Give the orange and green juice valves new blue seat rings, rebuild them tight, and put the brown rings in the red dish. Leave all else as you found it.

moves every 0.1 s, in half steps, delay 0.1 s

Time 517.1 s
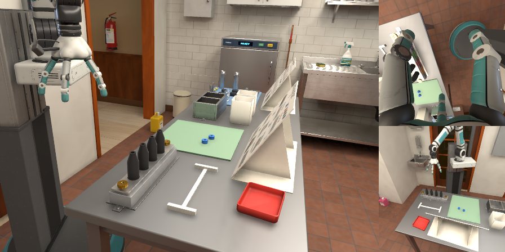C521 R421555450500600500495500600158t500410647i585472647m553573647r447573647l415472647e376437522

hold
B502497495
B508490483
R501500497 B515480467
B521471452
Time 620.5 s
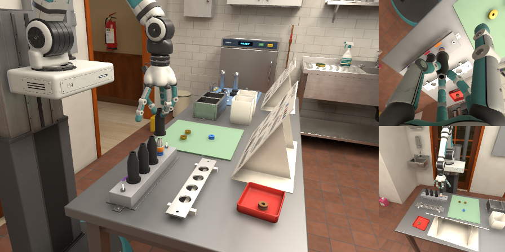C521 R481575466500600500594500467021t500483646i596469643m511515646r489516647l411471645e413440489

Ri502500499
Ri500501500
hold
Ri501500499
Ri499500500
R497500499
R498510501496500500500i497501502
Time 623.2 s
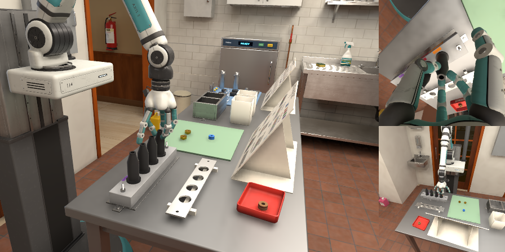C521 R481594466499600496594499467022t500482646i589471645m511515646r488516647l411471645e428447485

Rm500501500r500501500
Rt500500499m500501500
Rt500498500m501503500r499501500
Rt500493500i508497496m504506500r497505499l492497496
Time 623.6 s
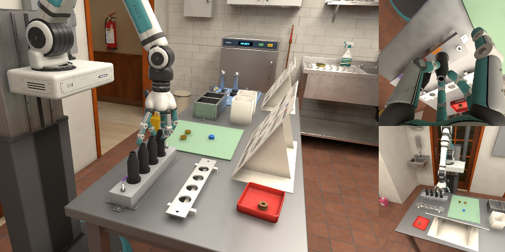C521 R481595466499600496594500467026t500480646i589471645m512517646r486518648l411471645e428447485

R497500499t500492500i513496492m505507500r497506499l485495492
Ri513496492r497505499l485495491
Rt500498500i513496491m501501501r499501500l489496492
Rl494498495
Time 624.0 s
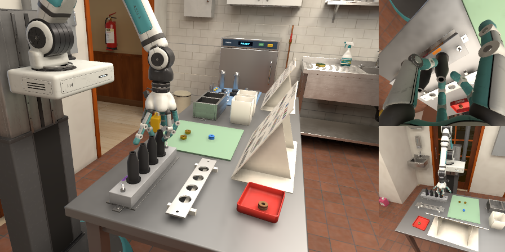C521 R481596466499600496594500467041t500472646i602467638m517523646r483523646l397467638e429448485

Rt500501500i507497494r501499500
Ri506498495
R497496499l495498496
R497482499
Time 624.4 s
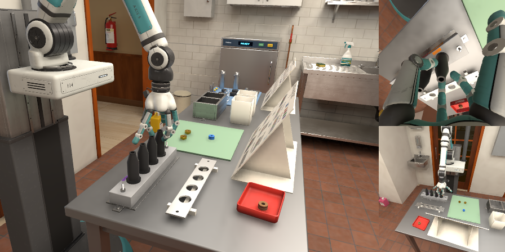C521 R481596466499600496594500467039t500473646i612464630m516522647r484522647l394466636e429447485

R496464498
R492456486l496499497
R486454469t500498500m501501500r499501500l496499496
R478464439502500499500r499502500l496499496
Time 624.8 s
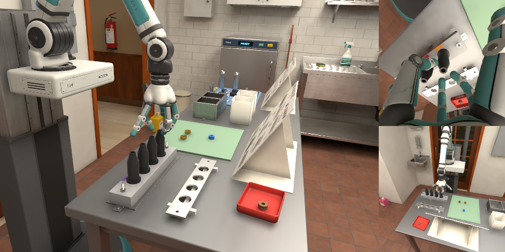C521 R480588464499600496594499467039t500473646i613464629m516522647r484522647l391464633e424445486

R468478410504500500500t500498500
R462492397504500500500r499501500
R464502400504500500500
R472518428
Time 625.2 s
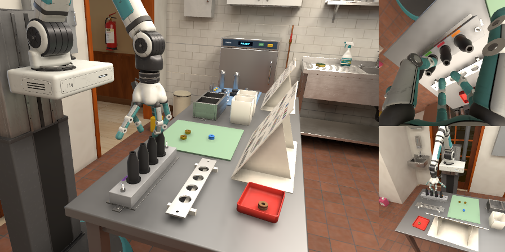C521 R474584445500600499594500467042t500471646i613464629m517523647r483524647l387463629e418443480

R482534457500500500500
R492556482
R497572495
R498562501
